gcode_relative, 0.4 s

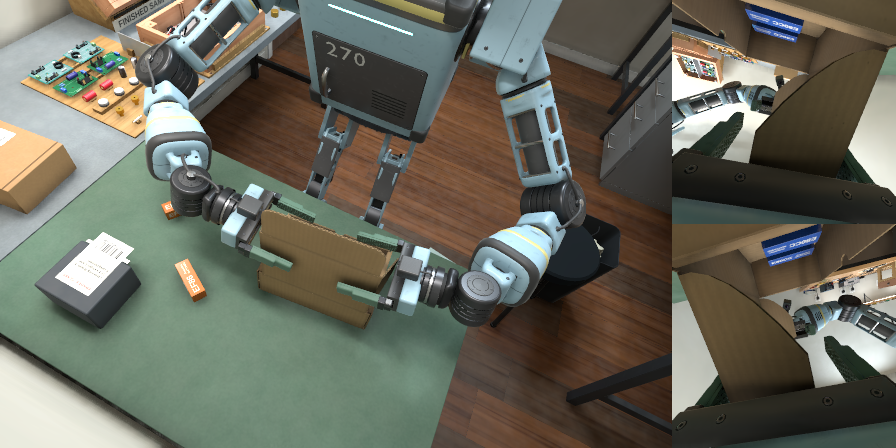R 514 50 170, -9 99 -14, -100 -9 2, 100. L 507 159 170, 8 -99 -14, 100 8 -2, 100. Base. Camera 865 209 777, -56 -15 -82, -42 90 12

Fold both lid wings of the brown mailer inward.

T1 G91 G1 X-3.9 Y15.0 Z-4.9 A0.1 B-2.9 C0.0 S55.3
T2 G91 G1 X-1.6 Y-15.4 Z-5.7 A0.1 B-2.8 C0.0 S55.8
